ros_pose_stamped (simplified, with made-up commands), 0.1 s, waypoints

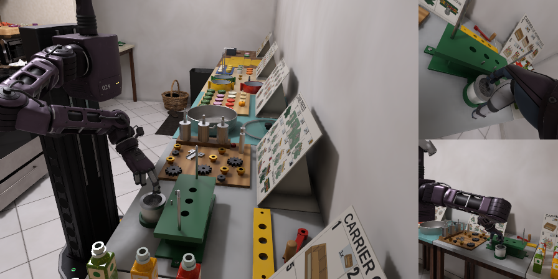R 433 -258 913, 3 -4 -100, 96 -26 4, 71, tips 13 -2 105, 20 82 106, 6 81 106, -8 33 55, -18 33 50. Base. Camera 873 -845 1408, -35 83 -43, 92 39 2
pose: {position: {x: 0.4333, y: -0.2581, z: 0.9131}, orientation: {x: 0.795, y: 0.606, z: 0.002, w: 0.026}}
gripper: {position: 0.0709}
thumb: {thumb_x: 0.0128, thumb_y: -0.0019, thumb_z: 0.1055}
index: {index_x: 0.0199, index_y: 0.0824, index_z: 0.1063}
middle: {middle_x: 0.0055, middle_y: 0.0807, middle_z: 0.1063}
ring: {ring_x: -0.0085, ring_y: 0.0334, ring_z: 0.0555}
little: {little_x: -0.0181, little_y: 0.0329, little_z: 0.0502}
base: {forward: 0.0000, left: 0.0000, turn_left: 0.000}

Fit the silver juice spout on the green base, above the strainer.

pose: {position: {x: 0.4338, y: -0.2328, z: 0.9245}, orientation: {x: 0.795, y: 0.606, z: 0.004, w: 0.027}}
gripper: {position: 0.0806}
thumb: {thumb_x: 0.0129, thumb_y: -0.0093, thumb_z: 0.1036}
index: {index_x: 0.0197, index_y: 0.0845, index_z: 0.1060}
middle: {middle_x: 0.0055, middle_y: 0.0880, middle_z: 0.1054}
little: {little_x: -0.0179, little_y: 0.0330, little_z: 0.0503}
base: {forward: -0.0001, left: 0.0000, turn_left: 0.000}
